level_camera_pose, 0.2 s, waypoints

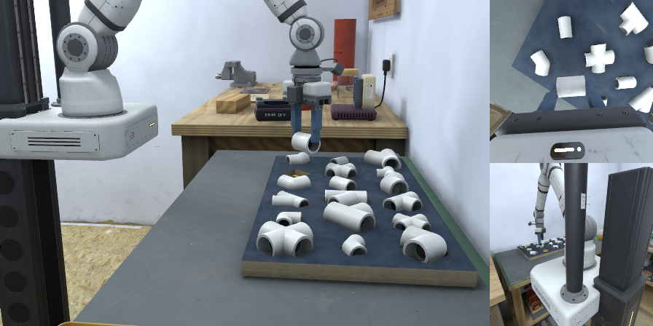R 136 227 1181, 1 100 1, 59 0 -81, 52. Base. Camera 349, 0 24 97, 100 1 0
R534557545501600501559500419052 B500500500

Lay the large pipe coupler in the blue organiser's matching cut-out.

R529562540500600500559500419042
